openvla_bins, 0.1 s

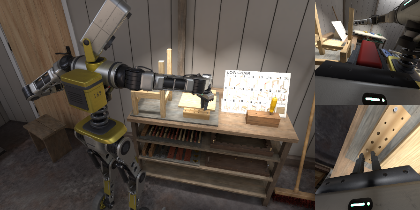R 311 17 1378, 4 85 53, -50 -44 74, 20. L -334 -141 1312, 93 13 -35, -36 51 -78, 42. Base. Camera 1620, -4 -85 -53

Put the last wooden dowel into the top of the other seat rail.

128 132 130 128 128 128 46 128 128 128 128 128 128 74 128 128 128
